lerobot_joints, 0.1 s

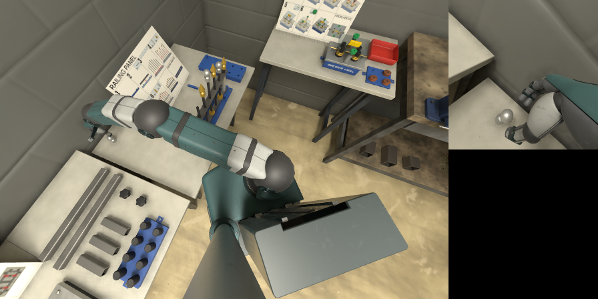R joints -53 71 50 23 0, 512 621 88, -1 -1 -100, 61 79 -1, 55, tips 15 12 124, 24 82 125, 7 81 125. Torso joints 648. Base. Camera -6 159 813, 35 -10 -93, -28 -96 0
{"j1.pos": -52.8, "j2.pos": 70.8, "j3.pos": 50.0, "j4.pos": 22.9, "j5.pos": 0.5, "grip.pos": 57, "thumb_x.pos": 15.2, "thumb_y.pos": 11.8, "thumb_z.pos": 124.2, "index_x.pos": 23.9, "index_y.pos": 81.8, "index_z.pos": 125.4, "middle_x.pos": 6.8, "middle_y.pos": 81.4, "middle_z.pos": 125.4, "t1.pos": 648.1, "forward.pos": 0.0, "left.pos": 0.0, "turn_left.pos": 0.0}

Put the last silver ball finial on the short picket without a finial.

{"j1.pos": -53.2, "j2.pos": 73.9, "j3.pos": 46.1, "j4.pos": 22.9, "j5.pos": 0.2, "grip.pos": 57, "thumb_x.pos": 15.4, "thumb_y.pos": 12.1, "thumb_z.pos": 124.2, "index_x.pos": 23.8, "index_y.pos": 82.0, "index_z.pos": 125.4, "middle_x.pos": 6.7, "middle_y.pos": 81.5, "middle_z.pos": 125.3, "t1.pos": 648.2, "forward.pos": 0.0, "left.pos": 0.0, "turn_left.pos": 0.0}
